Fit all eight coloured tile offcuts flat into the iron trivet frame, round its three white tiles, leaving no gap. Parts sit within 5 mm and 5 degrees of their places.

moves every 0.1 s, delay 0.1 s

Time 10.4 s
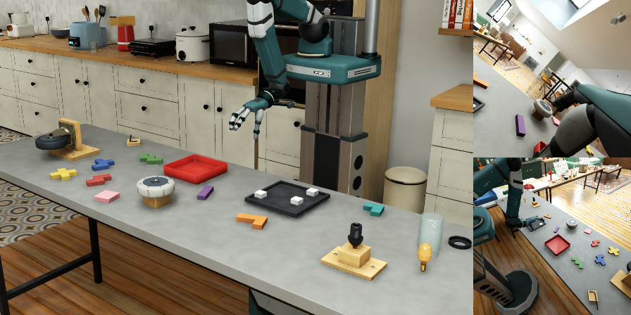C519 R508631709468588464436452440096t515488623i521606624m504606625e519515727

hold
Rm500498500
Ri498500500m500481499
Ri496500500m500456485
Ri495500500m501444462
Rm502458456
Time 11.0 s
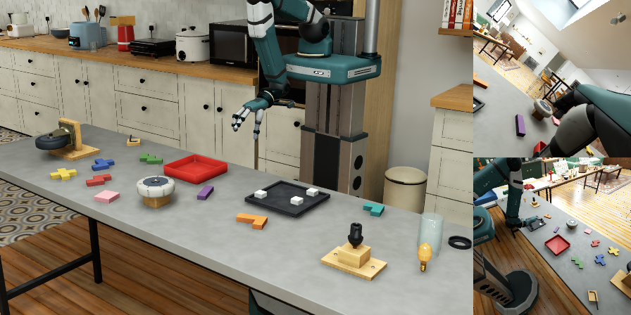C519 R508631709468588464436452440081t515488623i518606624m504562610e519515727

Ri498500500m502481468
hold
Rm501498493
Rm500500495
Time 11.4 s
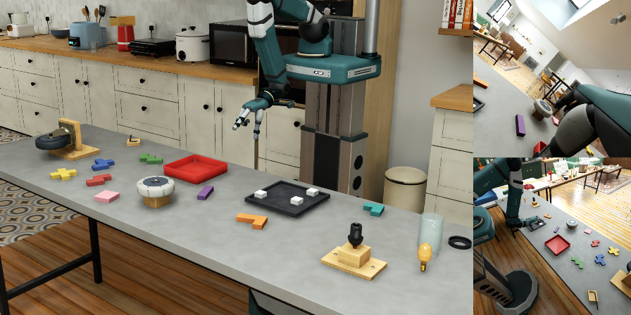C519 R508631709468588464436452440071t515488623i516605624m506543578e519515727

R499500499502500498500
R497499497506500494500
R489501488512498493500
R479505476517495493500
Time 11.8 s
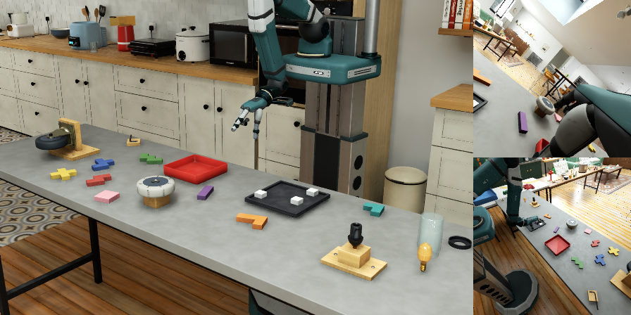C519 R506631707474592472434462435072t515488623i516605624m506544574e522507729

R470510465521491495500
R464516459522487497500
R463522458523484500500
R465527459522482501500
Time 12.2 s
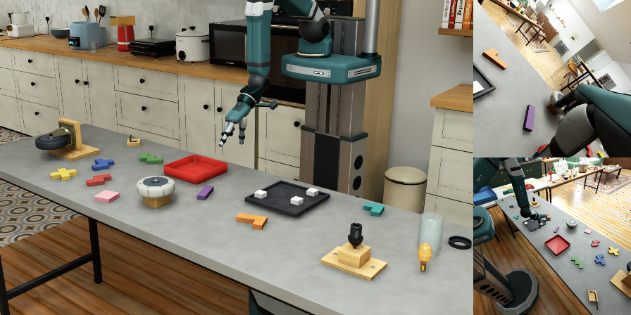C519 R491639691480598499446488417072t515488623i516606624m506544574e525503730

R468532462517482504500
R471536465510485507500
R477536472504488508500
R483534479502491507500
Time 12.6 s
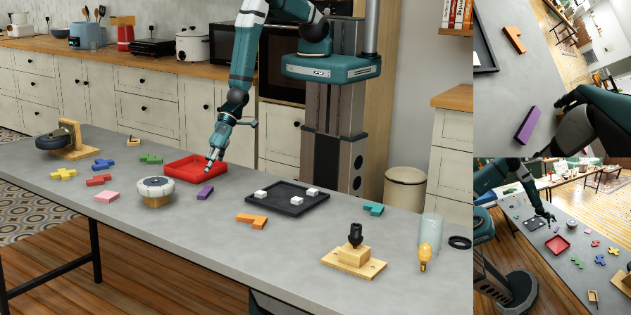C519 R478653677471595511467501406072t515488623i516606624m506544574e521519723

R489530486500494506500
R494525492
R498516497500499502500
hold
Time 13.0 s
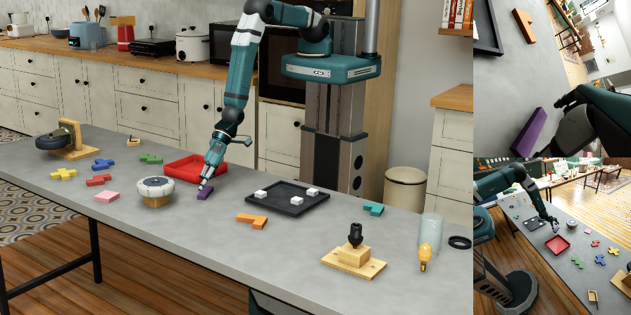C519 R474663673465593510473501404072t515488623i516606624m506544574e518531720

hold
R501500500
hold
R500501500
R500506500
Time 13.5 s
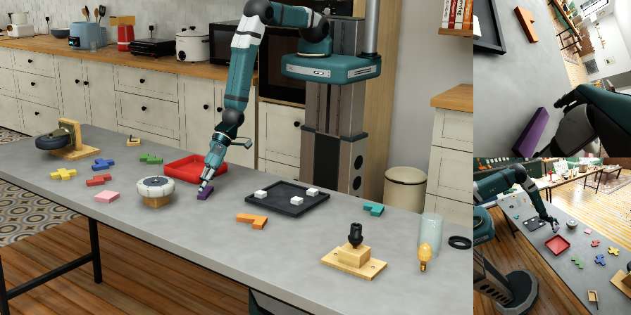C519 R474664673465593510473500404072t515488623i516606624m506544574e518531720

R499511500500501500500
R499513500
R500511500t500506502i499494502
R501509501500500500500t500512501i499489501
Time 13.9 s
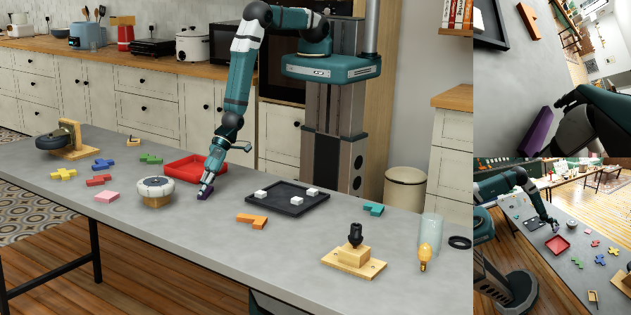C519 R474668673465593510472500404071t515488623i516605624m506544574e518536719

R500505500t500511501i500488501
Rt500511500i500489500
R500501500t500502501i500498501
Rt500508502i500492502m500500497
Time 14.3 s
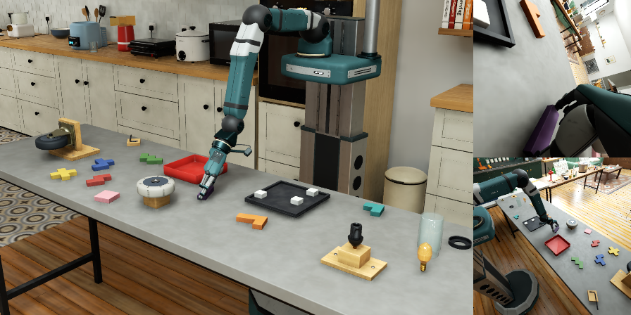C519 R474670673465593510472500404058t515496624i515596625m506544574e518537719

Rt500515503i500486503
Rt501516502i501484502m500500497
Rt501517501i501484501m500500497
Rm500500497
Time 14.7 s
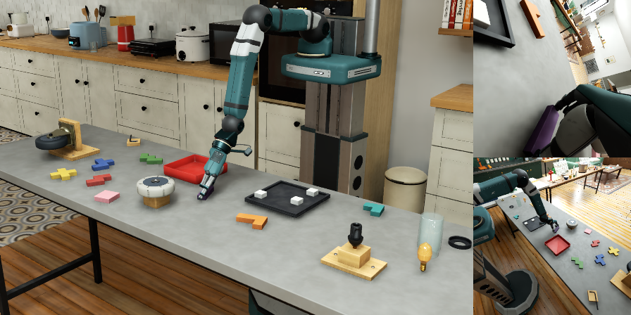C519 R474670673465593510472500404058t515497625i515596626m506544570e518537719

Rm500500497
Rm500500497
R500500500500502499500t500514502i500486502m500500497
R499500500498507494500t500511502i500489502m500500497
R497500500496514489500t500508501i500491501m500500497
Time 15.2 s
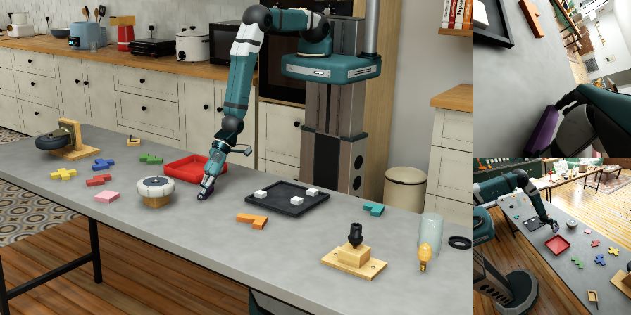C519 R474670673469595510468500405058t514497625i515596626m506544566e517537719

R496500501494518487500t501507501i500493501
R496500501493520486500t502506501i501494501m500501498
R497500501492521487500t502505501i500495501m500501500
R497500502491521488500
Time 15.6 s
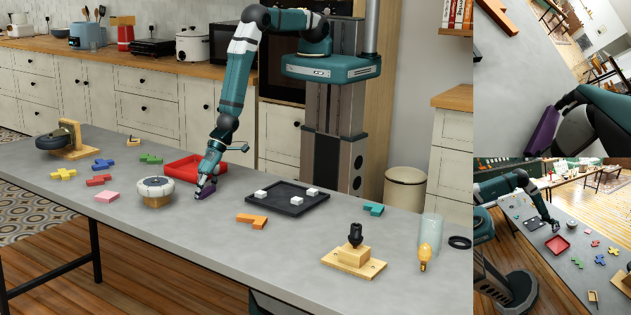C519 R474670673491599506442500418059t515496625i515597626m506545563e516536720

R498500502491521489500t501504501i500495501m500500502
R498500503490521489500
R498501503489521490500i500496501m500499502
R498501503487521491500m500499502
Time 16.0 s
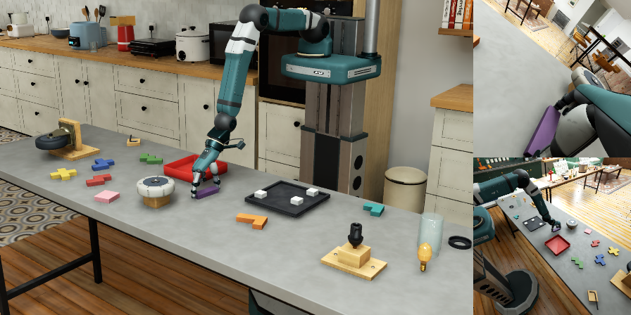C519 R474670673507599491420500440060t515496625i515597626m506544565e515537722

R499501503486520492500
R499501504486520493500
R500501504485519494500m500500501
R500501504484518495500
